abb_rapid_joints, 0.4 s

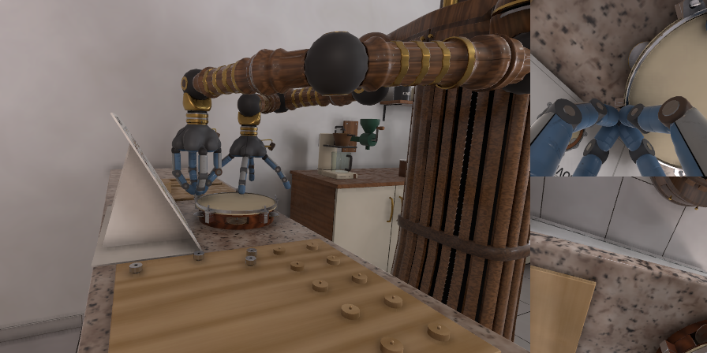R joints 76 87 -100 132 81 -83 -7, 497 -341 910, 2 3 -100, 45 89 4, 195, tips 0 -137 159, 138 0 162, -1 138 162, -138 0 162. L joints -3 85 -88 69 84 -89 75, 696 -204 941, 0 0 -100, -100 -5 0, 6, tips 0 14 176, 13 0 176, 0 -12 176, -12 1 175. Torso joints 295. Base. Camera 864 655 1121, -39 -91 -16, -92 39 3
T_ROB_R: MoveAbsJ [76.4,86.8,-100.1,131.6,80.9,-82.6,-7.1], vmax, fine, tool0;
T_ROB_R: g_MoveTo 195.4;
T_ROB_R: Set_thumb [0.0,-137.2,158.9];
T_ROB_R: Set_index [138.2,-0.1,162.0];
T_ROB_R: Set_middle [-0.6,137.9,161.6];
T_ROB_R: Set_ring [-137.9,0.1,161.8];
T_ROB_L: MoveAbsJ [-2.8,84.9,-88.5,69.0,84.4,-89.3,74.9], vmax, fine, tool0;
T_ROB_L: g_MoveTo 6.3;
T_ROB_L: Set_thumb [0.0,13.8,175.7];
T_ROB_L: Set_index [12.8,-0.1,175.5];
T_ROB_L: Set_middle [-0.3,-12.1,175.6];
T_ROB_L: Set_ring [-12.4,0.9,175.5];
Set_torso [294.5];
Set_base [0.0,0.0,0.0];

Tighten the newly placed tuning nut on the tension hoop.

T_ROB_R: MoveAbsJ [75.0,87.5,-100.4,131.2,81.2,-83.9,-6.1], vmax, fine, tool0;
T_ROB_R: Set_thumb [0.0,-137.7,158.8];
T_ROB_R: Set_index [138.5,-0.1,161.7];
T_ROB_R: Set_middle [-0.3,131.0,166.3];
T_ROB_R: Set_ring [-138.5,0.1,162.2];
T_ROB_L: MoveAbsJ [-2.9,85.9,-90.0,68.7,86.2,-88.4,31.7], vmax, fine, tool0;
T_ROB_L: g_MoveTo 0.0;
T_ROB_L: Set_thumb [0.0,13.4,175.6];
T_ROB_L: Set_index [7.3,0.1,173.2];
T_ROB_L: Set_middle [-0.2,-7.4,173.1];
T_ROB_L: Set_ring [-7.3,0.0,173.2];
Set_torso [290.8];
